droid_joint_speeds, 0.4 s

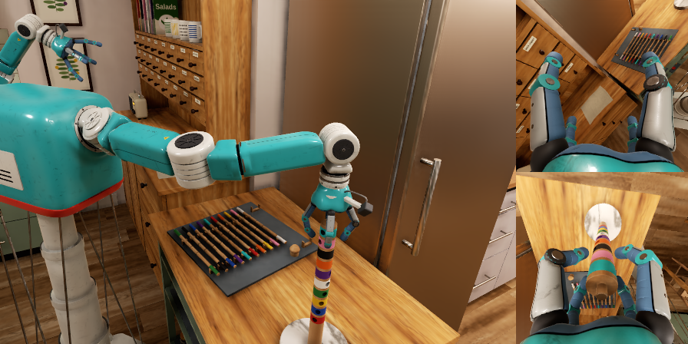R joints -49 82 60 48 -99 99 14, 39 -851 1187, 1 -1 -100, -23 97 -1, 53, tips 0 -33 123, 33 0 123, 0 33 123, -33 0 123. L joints 70 67 -12 128 -77 76 -56, 360 146 1455, 43 -72 -55, -80 -59 14, 126, tips 0 73 123, 73 0 123, 0 -73 123, -73 0 123. Torso joints 624. Base. Camera -629 -966 1628, 84 36 -41, 40 -91 2

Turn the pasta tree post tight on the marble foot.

[-0.01, 0.00, 0.01, 0.02, 0.00, 0.01, 0.01, 0.77, 0.000, 0.028, -0.001, -0.032, 0.000, -0.004, 0.000, -0.031, -0.004, 0.030, 0.000, -0.002, 0.00, 0.00, 0.00, 0.00, 0.00, 0.00, 0.00, 0.00, 0.000, 0.000, 0.000, 0.000, 0.000, 0.000, 0.000, 0.000, 0.000, 0.000, 0.000, 0.000, 0.000, 0.000, 0.000, 0.000]
